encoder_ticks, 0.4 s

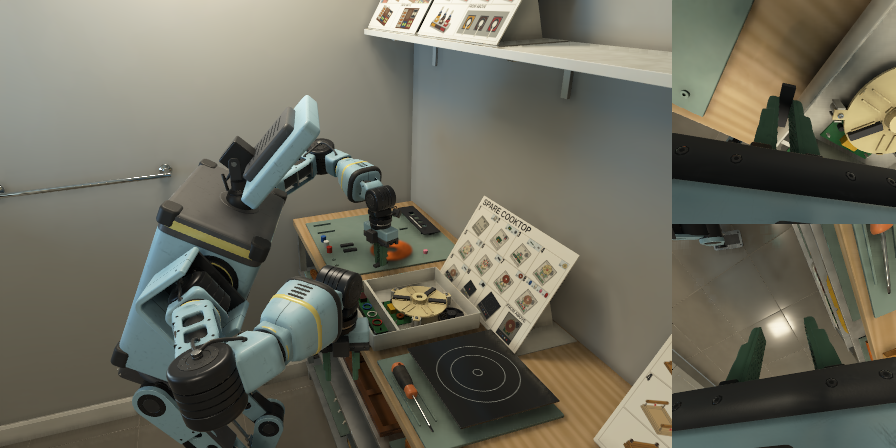R joints 150 73 -113 134 -76 90 -33, 352 -309 151, -1 1 -100, 100 5 -1, 44. L joints 139 53 -116 115 99 -78 95, 459 264 94, 0 0 -100, 60 -80 0, 13. Torso joints 410. Base. Camera 395 -1115 855, -5 91 -42, 100 3 -4
3759,2876,758,3576,1185,3068,1671,44,3625,2651,730,3352,3173,1162,3124,13,410,0,0,2048

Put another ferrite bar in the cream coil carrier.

3760,2877,759,3577,1186,3069,1671,44,3589,2459,762,3237,3209,1190,3260,0,409,0,0,2048
